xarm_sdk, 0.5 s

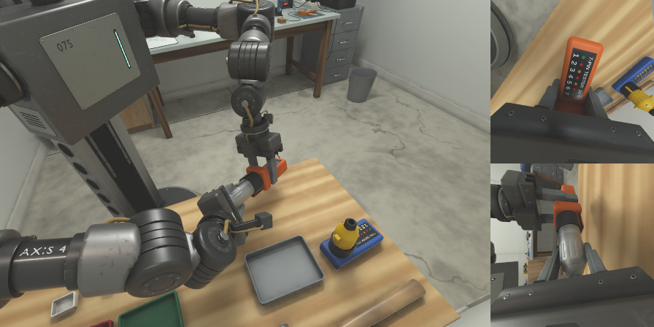R 546 -119 116, -23 84 -49, 57 -29 -77, 44. L 579 -7 87, 25 -22 -94, 93 -20 30, 46. Camera 733 -404 554, -33 63 -70, 91 40 -7
right.set_servo_cartesian([546.1, -118.9, 116.4, -122.4, -24.8, 30.0])
right.set_gripper_position(339)
left.set_servo_cartesian([579.5, -6.8, 86.9, 162.4, 9.0, 74.9])
left.set_gripper_position(354)

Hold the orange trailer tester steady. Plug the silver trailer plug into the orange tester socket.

right.set_servo_cartesian([549.6, -105.8, 115.1, -122.3, -24.9, 29.9])
right.set_gripper_position(262)
left.set_servo_cartesian([579.1, -7.0, 87.6, 162.3, 9.0, 74.8])
left.set_gripper_position(274)
